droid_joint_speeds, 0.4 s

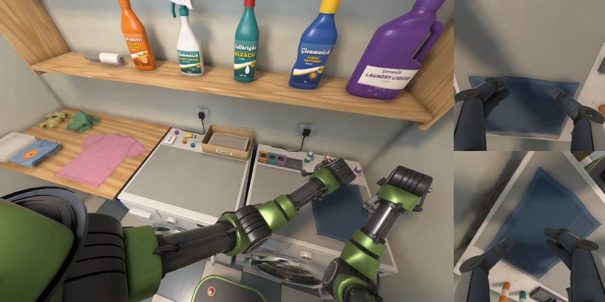R joints 24 22 107 -13 -91 -164, 559 -463 121, 0 1 -100, -71 71 0, 46, tips 0 -32 146, 12 31 147, -12 31 147. L joints -47 46 60 -27 -76 -131, 588 -256 92, -1 -6 -100, 100 2 -1, 61, tips 0 39 145, 12 -38 147, -12 -39 147. Torso joints 600. Base. Camera 112 19 756, 66 19 -73, 27 -96 0

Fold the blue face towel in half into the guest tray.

[0.10, 0.06, -0.08, -0.01, 0.02, 0.02, 0.64, 0.000, 0.000, 0.000, 0.000, 0.000, 0.000, 0.000, 0.000, 0.000, -0.09, 0.32, -0.61, -0.11, 0.19, 0.21, 0.63, 0.000, -0.014, 0.000, 0.000, 0.010, 0.000, 0.000, 0.015, 0.000, 0.000, 0.000, 0.000, 0.000]
